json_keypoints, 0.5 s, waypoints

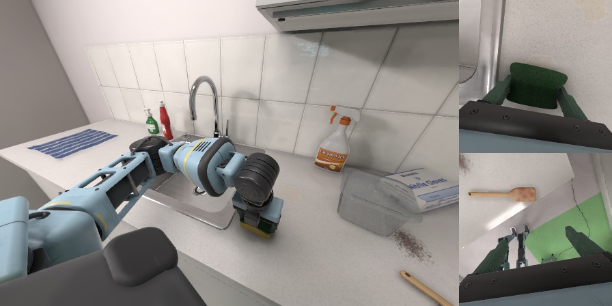R 425 -358 1146, 0 0 -100, 0 -100 0, 110. L 445 187 930, 26 6 -96, 25 -97 0, 83. Camera 187 60 1318, 64 58 -51, 67 -74 0
{"right": {"points": [425.3, -358.2, 1266.3, 425.4, -293.1, 1146.4, 425.3, -423.1, 1146.3]}, "left": {"points": [413.7, 180.0, 1045.7, 457.9, 137.7, 930.4, 432.7, 237.2, 929.9]}}

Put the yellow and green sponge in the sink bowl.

{"right": {"points": [425.9, -357.6, 1266.4, 425.9, -292.6, 1146.4, 425.9, -422.6, 1146.4]}, "left": {"points": [439.7, 187.9, 1043.8, 483.4, 146.4, 928.2, 458.2, 245.2, 928.2]}}
